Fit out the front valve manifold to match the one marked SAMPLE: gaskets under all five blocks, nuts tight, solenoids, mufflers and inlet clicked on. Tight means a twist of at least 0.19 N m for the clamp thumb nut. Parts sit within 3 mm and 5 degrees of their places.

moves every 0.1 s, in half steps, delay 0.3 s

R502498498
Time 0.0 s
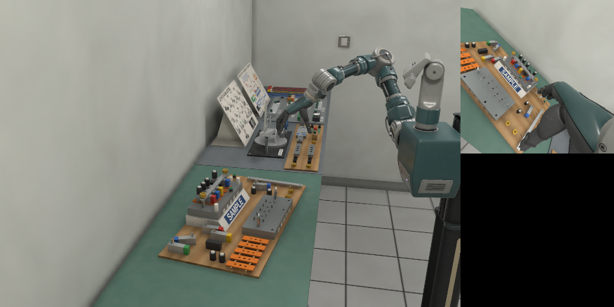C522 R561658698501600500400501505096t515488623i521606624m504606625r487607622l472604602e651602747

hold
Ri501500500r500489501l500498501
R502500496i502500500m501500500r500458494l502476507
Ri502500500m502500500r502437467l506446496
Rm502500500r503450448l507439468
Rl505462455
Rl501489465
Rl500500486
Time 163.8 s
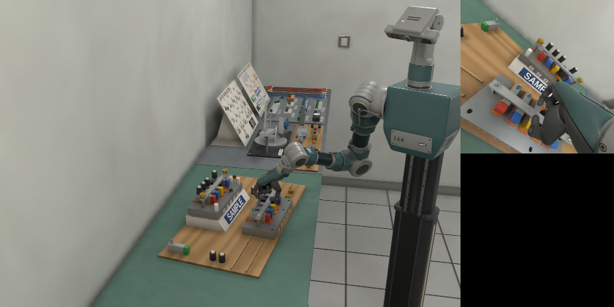C522 R531712661501600502405501530012t517528606i518566608m507545565r490541557l478541551e622689694

R539496563498470500500t500498500m500499504r500500502e569432572
R543498571498466500500r500500502
R544500573498464500500r500500502l500500502
R544500573498464502500r500500502
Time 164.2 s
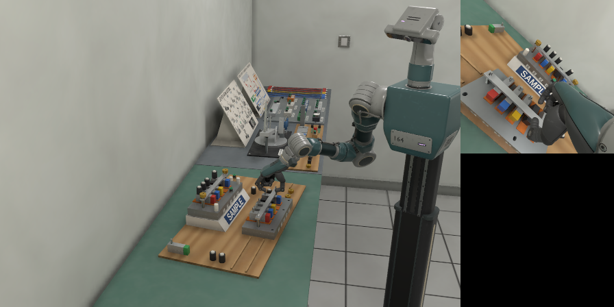C522 R536708669501600501401501516019t517524607i517570608m507544573r490540562l479539557e629683703

R543500571498466502500r500500502e563400549
R539502569500468502500e552424526
R536508560500470500500e544454505
R533516552498474500500e532472497
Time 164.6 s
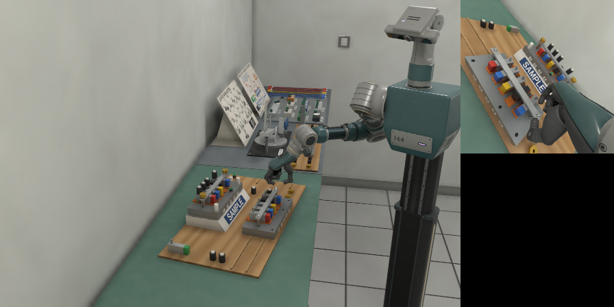C522 R546708685501600501401501488019t517523607i517570608m507544574r490540565l479539559e645663717

R528526543500478500500e523484496
R520534534500482502500e515504490
R517542526500486500500e510524481
R512550515500490500500e503546468
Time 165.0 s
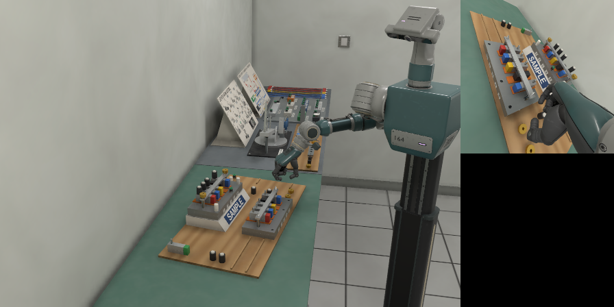C522 R553710698500600500405500467019t517523607i517570608m507544574r490540566l479539560e655651720

R508556505e500558460
R502554498500498500500e495546469
R502546496e492528483
R500530498
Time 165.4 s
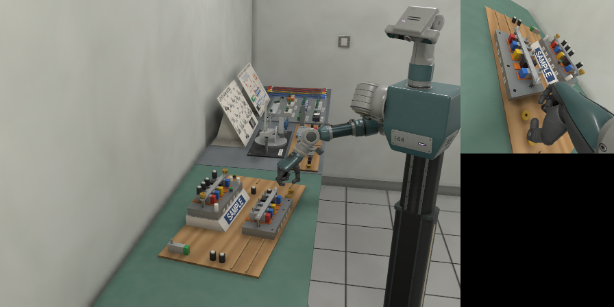C522 R556720704499600500409499459019t517523607i517570608m507544574r490540566l479539560e658655716

R500512498
hold
hold
R500500496
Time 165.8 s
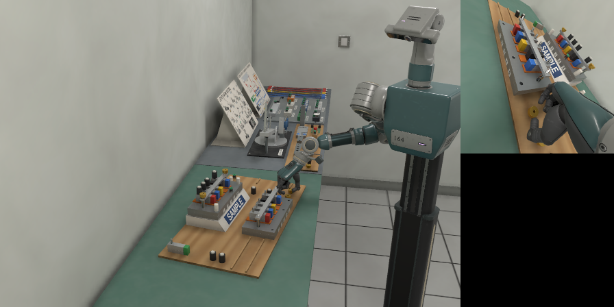C522 R556728704499600499409499458019t517523607i517570608m507544574r490540566l479539560e657662711

hold
hold
R500500498
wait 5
R498500496
hold
hold
hold
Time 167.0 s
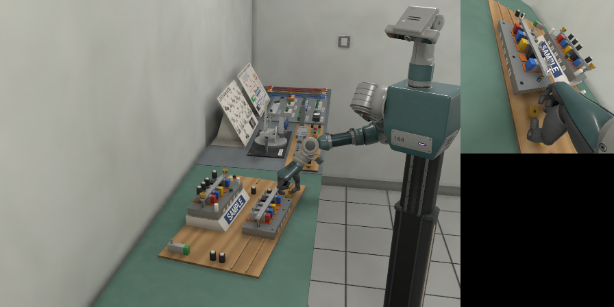C522 R556729704499600500409499458019t517523607i517570608m507544574r490540566l479539560e657662711

R500510496502500498500
R498520496
R498522498
R498518498
hold
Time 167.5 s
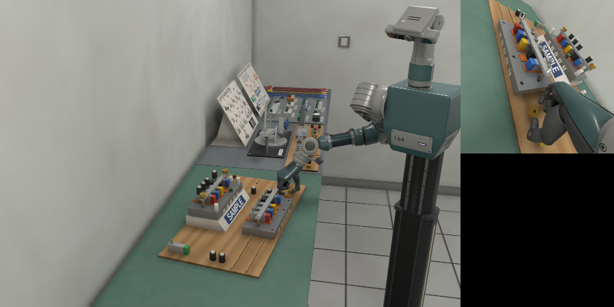C522 R556729704500600500409499458019t517523607i517570608m507544574r490540566l479539560e657663711

hold
hold
R502500498t501505500i501495500
hold
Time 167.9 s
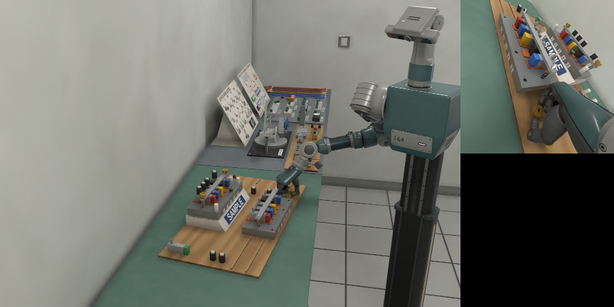C522 R556733703500600500409500458019t517523607i517570608m507544574r490540566l479539560e655664710

Ri501495500
Rt500502500i500496500
Rt500502500
Rt499498499i500499499
Rt500501498i501497498m500500499r500500499l500500499
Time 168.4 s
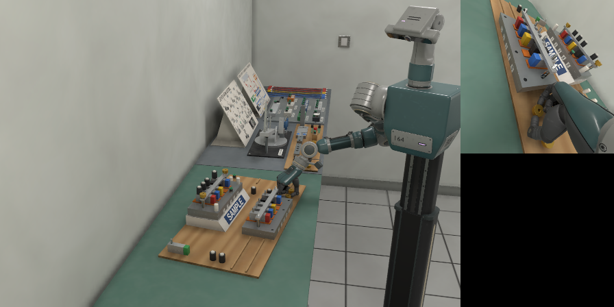C522 R556733704500600500409500458013t518527607i518566608m507544574r490540566l479539560e656664710

Rt500504498i501494497m500500497r500500497l501500497
Rt501507498i501493497
Rm500500497r500500497l501501497
R498486496t500507497i501491497m500500497r500500497l501500497
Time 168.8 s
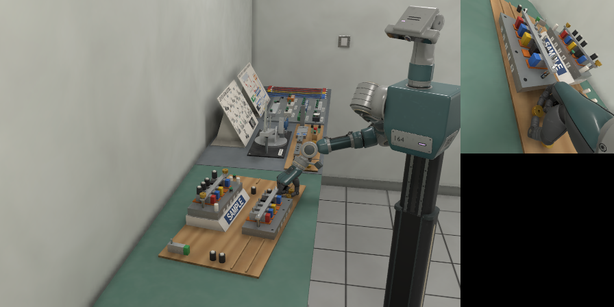C522 R556733704500600500409500458012t517527606i518563607m507544573r490540565l478539559e656664710

R498464496m500500497l500500498
R498442498m500500497r500500497l500500498
R498430496500498500500
R497428492500494500500t500506497i502491496m500500497r500501497l500501498e501484512
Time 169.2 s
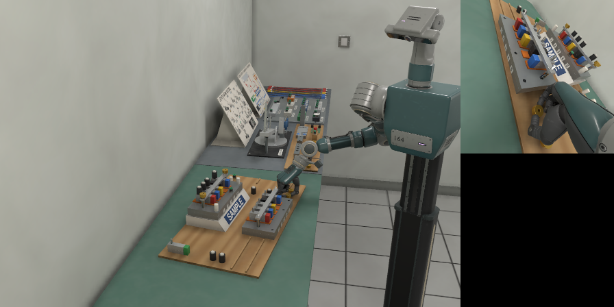C522 R556731703500600500409500458010t518529606i518564608m507544569r490540561l479539555e656664710

R492432485500492500500t500505498i502492496m500500497l500501498e494510495
R490442479498488500500m500500497r500501498l500501498e487524489
R489456475498484500500m500501498r500501499e480518500
R487466472500480500500t500504498i501493497r500501499l500501499e472504515
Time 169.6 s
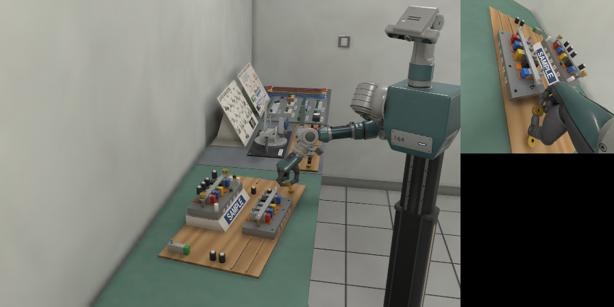C522 R555717703500600501410500456010t518529607i518564608m507544566r490540558l479540553e657659713

R483476468500478500500m500501499r500501499
R482484462500474500500r499501499
R481494456500468500500r499501499
R477498451500466498500e446514516
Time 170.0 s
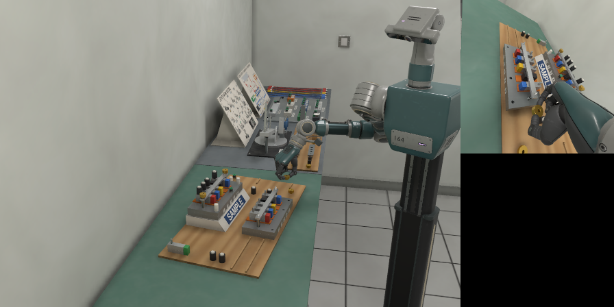C522 R553708698500600500417500445010t518529607i518563608m507545563r490542557l478541551e654662713

R475500449500464498500r500501500e440538496
R476498447500462500500e437550483
R476498447500462500500e437536491
R476500447500464500500
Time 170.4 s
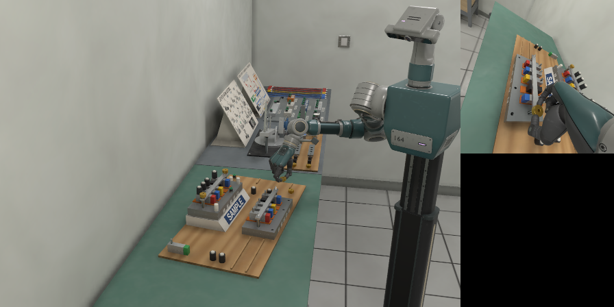C522 R548707689501600501432501427011t518529607i518563608m507545563r490542556l478542551e645663717

R475500449500464500500
R477500449498464500500
R478498447498464500500
R476498447500464500500t500503498
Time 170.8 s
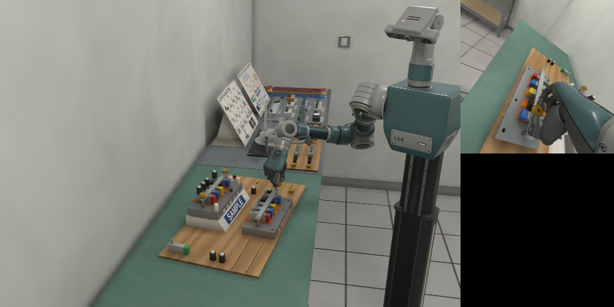C522 R543707678500600501455501411011t518529607i518563608m507545563r490543556l478542551e631670716

R476500447500462500500
R477500449500462500500
R477498449500464500500
R477498449500464500500
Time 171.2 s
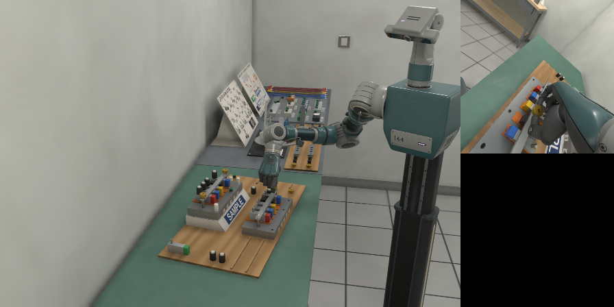C522 R537707667500600500482500402011t518529607i518563608m507545563r490543556l478542551e616670718

R477500449500464500500
R477500449500464500500
R477498449498464500500
R477498449498462500500
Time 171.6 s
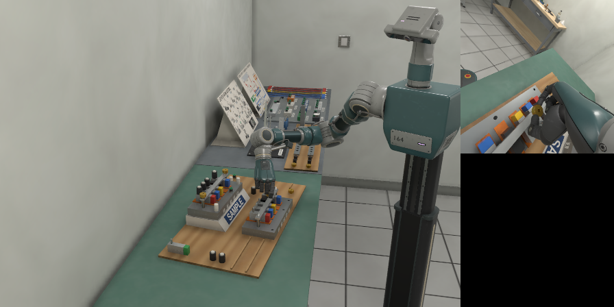C522 R532707656500600501510501400011t518529607i518563608m507545563r490543556l478542551e600668717

R477500449500462500500
R479500451500464500500
R479498453500466500500e431478468
R482498460500470502500e439476471
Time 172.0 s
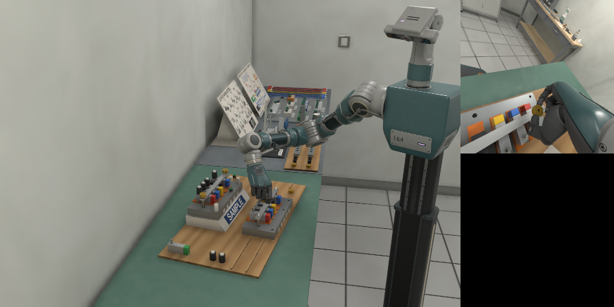C522 R527707645501600500537500407011t518529607i518563608m507545563r490543556l478542551e583666712

R485502468500476502500e455484471
R492510477498484500500e473496475
R497518488498490500500
R503518494
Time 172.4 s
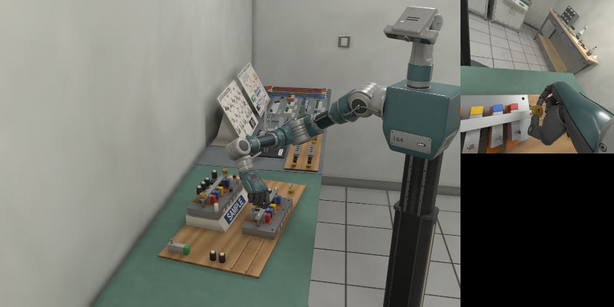C522 R522707636500600501559501419011t518529607i518563608m507545563r490543556l478542551e568661706

R504508498
hold
hold
hold
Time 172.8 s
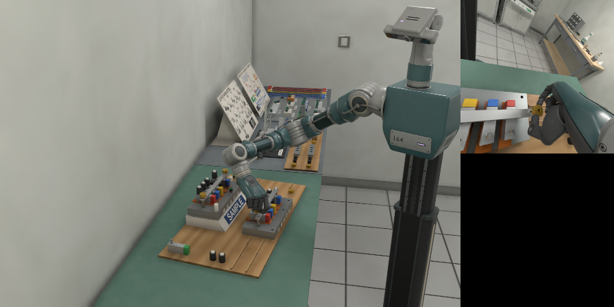C522 R521711633501600500564500423011t518529607i518563608m507545563r490543556l478542551e564661701

hold
hold
R504498502
R506498503
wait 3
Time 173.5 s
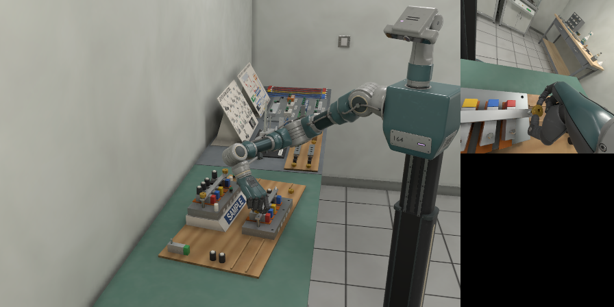C522 R521711633500600500564500423011t518529607i518563608m507545563r490543556l478542551e564662702

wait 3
R506500505496500504500
R507500509491500507500
R507502509493500505500
R506504505
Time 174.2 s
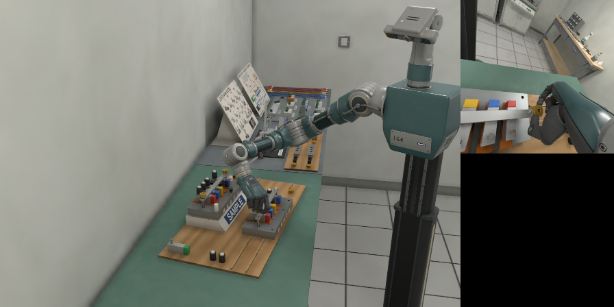C522 R521711634500600500564500423011t518529607i518563608m507545563r490543556l478542551e564661702

R502506498
R502508498
R502508500
R504506500
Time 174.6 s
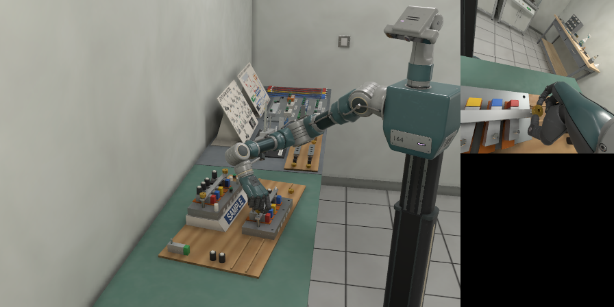C522 R522712635497600496564499423011t518529607i518563608m507545563r490543556l478542551e567662704

R504506500
R502506500
hold
hold
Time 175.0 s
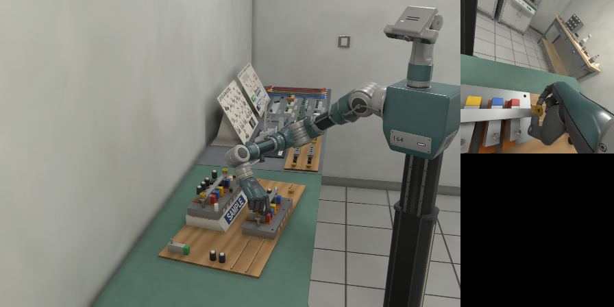C522 R522714635497600496564499423011t518529607i518563608m507545563r490543556l478542551e567663704

hold
R502500502500512500500t500501499i500496498
R500500504498528500500t500499500i500499500
R500500504498558500500t500499500i500499500
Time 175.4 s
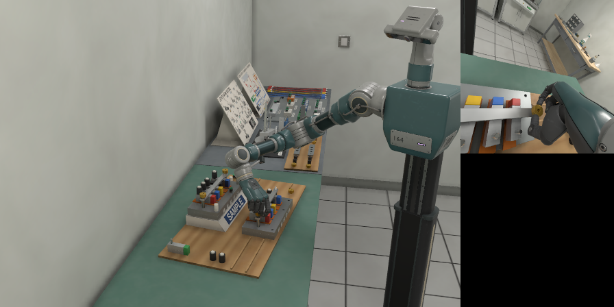C522 R522714635497600496564499423011t518529607i518564609m507545563r490543556l478542551e567663703

R500500504498584498500t500500501i500499500
R502500504496598496500t500501500
R504500504496600496500e593540516
R504500504498600498500
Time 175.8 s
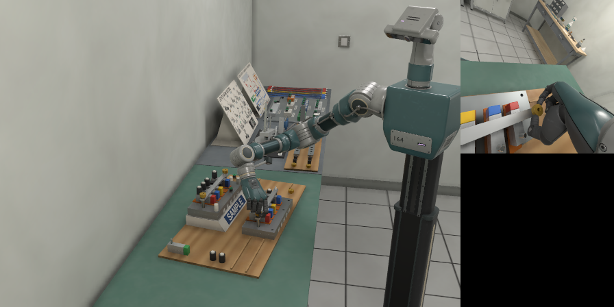C522 R521715635497600496537497407012t518528607i518565609m507545563r490543556l478542551e573665706

R504500502498600498500i501497499e588550485
R504500500496600496500
R504500500496600496500e582570432
R504500498498600498500i500496499
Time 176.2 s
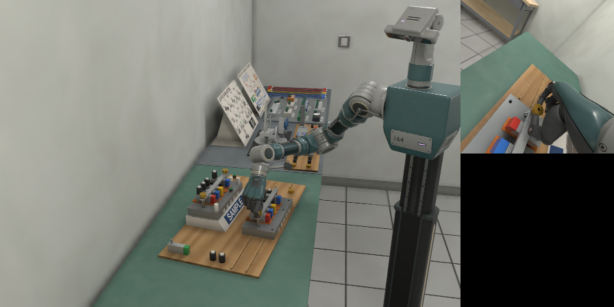C522 R522715636497600496473496404012t518529607i518566609m507545563r490543556l478542551e592673710

R504500498498600498500
R506500499498600496500e540554390
R506500499501600494500i500496499e504532422
R504500498500600496500i500495498e474518445
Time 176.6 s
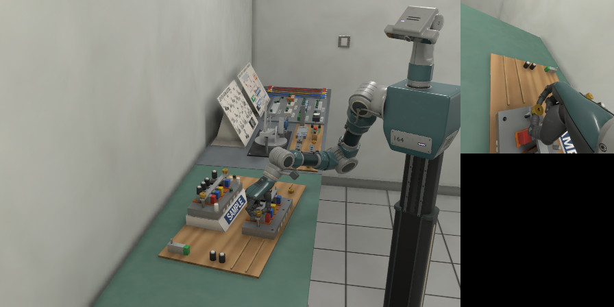C522 R522715636497600495410495457012t518528607i518565609m507545563r490543556l478542551e609687697

R506500501500600496500e455514449
R506500501500600496500e444510446
R506500499500594496500i501495498e447508430
R506498499500566496500
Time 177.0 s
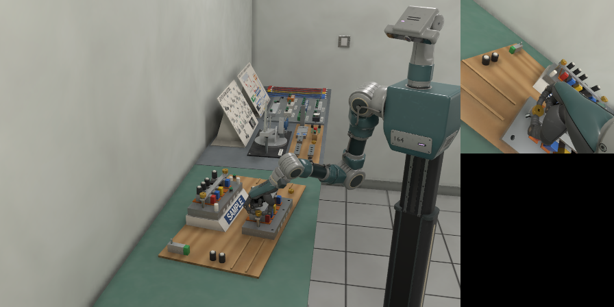C522 R522715636497600495405499531011t518528607i518564609m507545563r490543556l478542551e612695678

R506498499500534498500
R506498499500512498500
Rt500502499
hold
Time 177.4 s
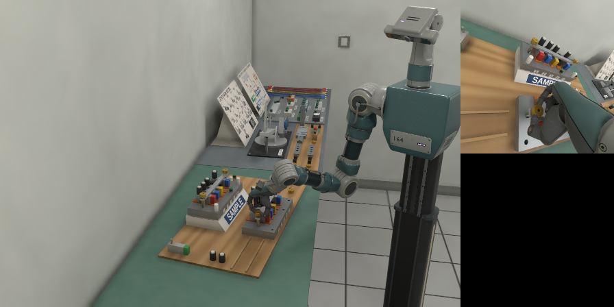C522 R522715636497600495438501578012t518528607i518564609m507545563r490543556l478542551e603698665

hold
R504500498502494500500t498496499i500501497
R504500498502490500500t498493500i500504497m500499505r500498503l501498502
R504498498500486500500t498493500i499504497m500499506r500497504l501497503
R502498500500476502500t500498500i499503498m500500506r500498506l500498505
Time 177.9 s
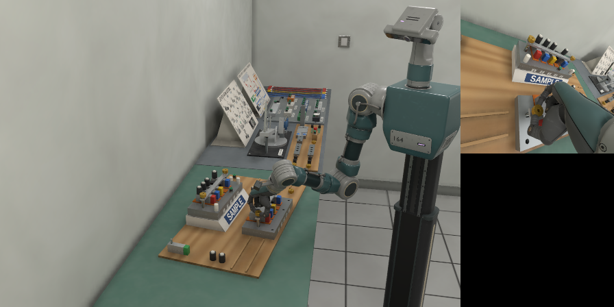C522 R522715636497600496440502580012t519528607i518564609m507545563r490543556l478542551e603698663

R500500502502444502500t500501500i499502500m500500506
R500500502502410502500t500502500i499502501m500500505l500500502e514474616
R502498504502396504500i500501502r500500502l501500502
R502498504502394504500m500500502r500500502
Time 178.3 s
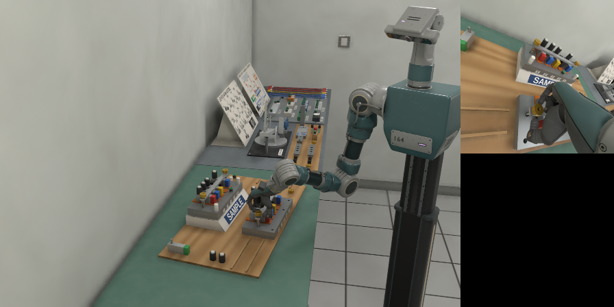C522 R523715636497600496429501570020t517522607i517569605m507544569r490540561l478539555e604697666

R502498502502392504500r500500502l501500502e483420641
R500498500502392504500r500500502l500500502
R500498500500392504500
R498498500500394504500r500500501
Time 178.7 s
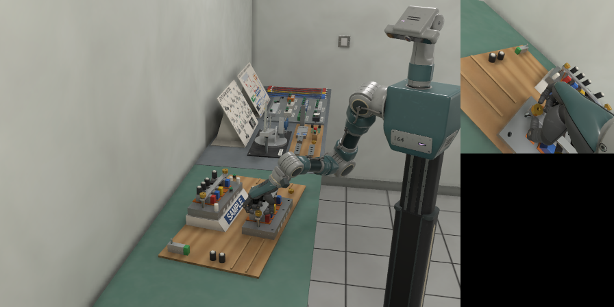C522 R522715637498600497400498501019t517523607i517570607m507544574r490540564l479539558e605689692

R498496500500404504500
R498496500500414504500e409376542
R498498498502418504500
R496498498502422504500e428436494
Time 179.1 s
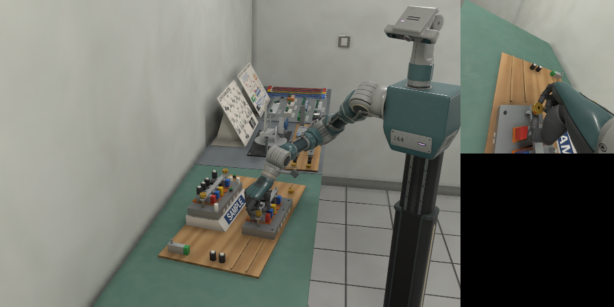C522 R522715636497600497429496429019t517523607i517570607m507544574r490540566l478539559e594666718

R496498498502422502500e450484478
R500496496502414502500e460520463
R503496494502402504500
R503498494502396504500
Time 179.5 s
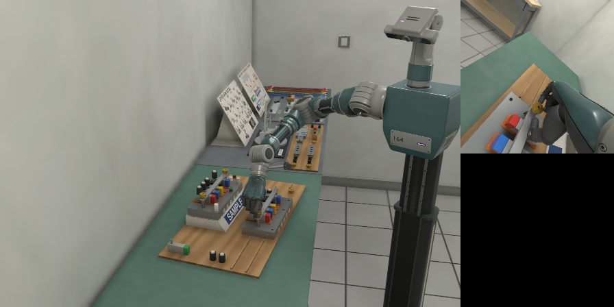C522 R521715636497600497482496402019t517523607i517571608m507544574r490540566l478539559e576644722

R500498496504398502500
R502496498504418502500t501505500i500495500
R502496500502446502500
R506500503500470500500i500495500
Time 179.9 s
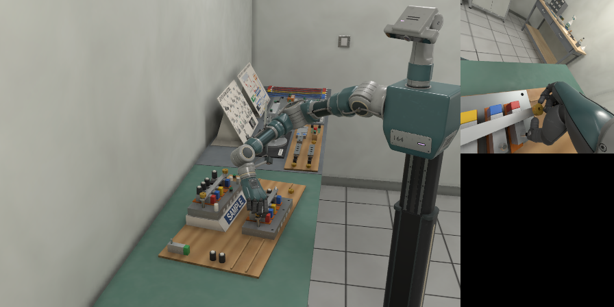C522 R521715635497600496552498415019t517523607i517570608m507544574r490540566l478539559e564646713

R504500502502484500500t500502500i500501500
R502500502502498500500
R502500500500514500500t500502500
R502500500498540500500t500500499i501496499
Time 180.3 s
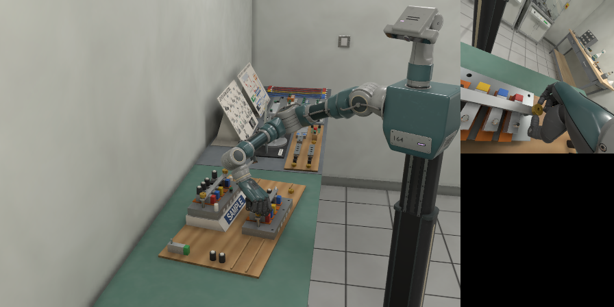C522 R522714635497600495579499439012t518528607i517567608m507544574r490540566l478539559e557648705

R502500502498570498500t501507496i502488495m500500498r500500498l501501498
R502500504496590498500t501515492i503482491m500500497r500500497
R501498506496600498500i503482491m500500497l501500497
R499498506496604498500t501515494m500500497r500500497l501500498
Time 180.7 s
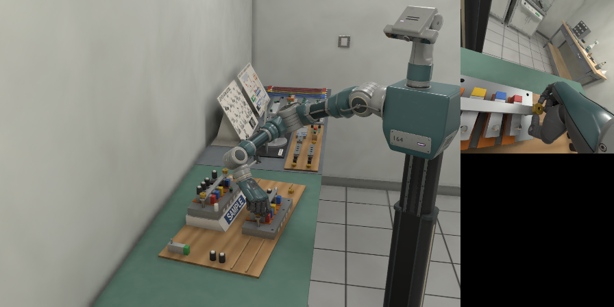C522 R521715635497600496566499425011t517530606i518567608m507544574r490540566l478539559e558647707

R500498504496600498500t501513494m500500497r500500497l500500498e564504543
R502500504496592498500t501512495i503483492m500500497l500500498e576542526
R502500502496586498500t500510495i503484492m500500497r500500497l500500498e592586506
R504500500496586498500t500509496i503486493m500500497l500501498e596604486
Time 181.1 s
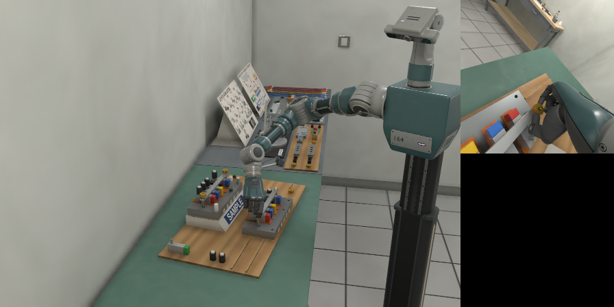C522 R522715635498600496508497400009t518531605i517566608m507544570r490540563l479539556e570644719

R504500500496590498500t500508496m500500497r500501497l500501498
R504500498498598496500t499507497i502488494m500500497l500501498
R504500498498606496500t499506497r500501498l500501498
R504500496496608498500i501490495m500501498
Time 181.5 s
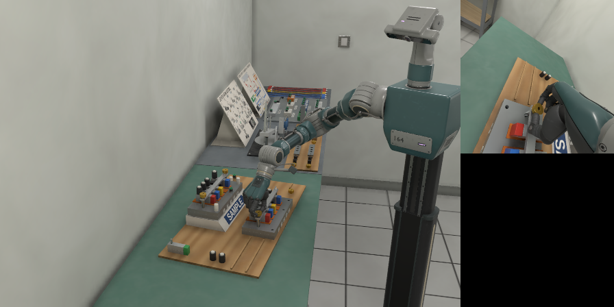C522 R522715636497600496437495422009t518531605i518566608m507544566r490540559l479540554e588658721

R504500498498608498500t500506498r500501499l500501499
R504500498498608496500i502491496
R502498496498608496500t500506498r499501499
R502498496498608496500i501492497r499501499e478538371
